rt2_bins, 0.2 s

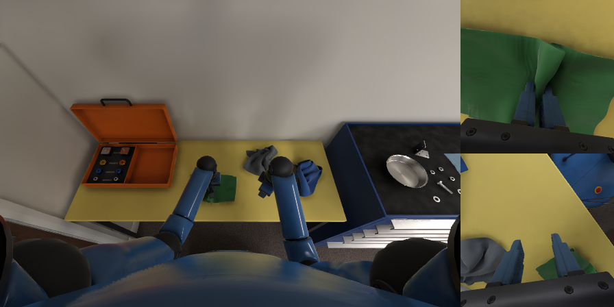R 410 -148 112, 5 8 -100, -84 54 0, 44. L 461 91 14, 0 0 -100, 0 100 0, 13. Base. Head 0 57. Camera 99 0 887, 54 0 -84, 0 -100 0

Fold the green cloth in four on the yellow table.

0 128 128 128 128 128 128 136 129 129 128 128 127 128 236 128 128 128 128 128
